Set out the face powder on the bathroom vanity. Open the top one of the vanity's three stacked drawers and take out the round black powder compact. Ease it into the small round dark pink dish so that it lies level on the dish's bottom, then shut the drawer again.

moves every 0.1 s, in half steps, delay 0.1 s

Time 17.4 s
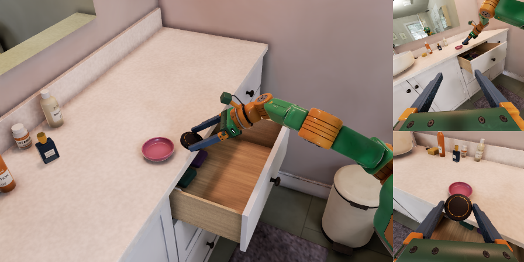C541 R488670441415552509510500599070e561623392 L557658317440521577580518558080e611692272

hold
hold
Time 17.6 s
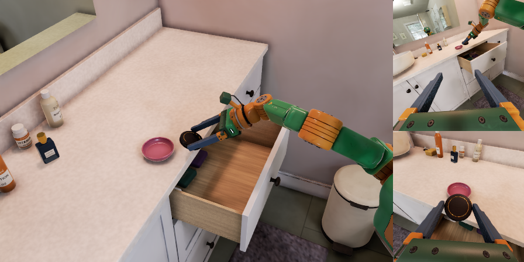C541 R488670441415551509511500599070e561623392 L557658317440521577580518558080e611692272

R490498502499500501500
R472500503
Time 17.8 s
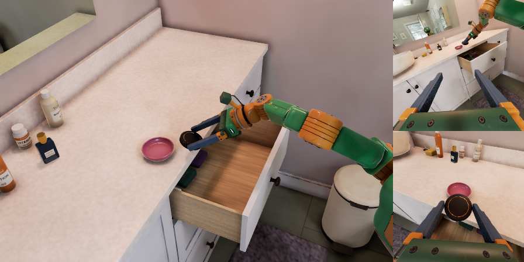C541 R488670441415551509511500599070e560623393 L557658317440521577580518558080e611692272

R446500506
R427500509
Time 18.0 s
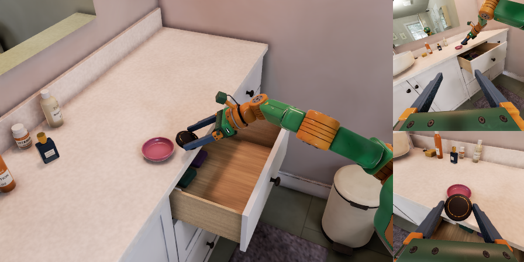C541 R482670442415551509511501599070e559626394 L557658317440521577580518558080e611692272

R417500511
R419500511
